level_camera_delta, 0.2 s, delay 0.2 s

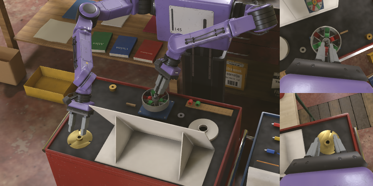R -355 1348 1233, -23 83 -51, -91 0 41, 45. L -25 1309 1398, -40 87 -30, -60 0 80, 14. Base. Camera 1403, -6 69 73, 100 8 0

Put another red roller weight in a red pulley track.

R500500500 L498513500500492500494 B500500500
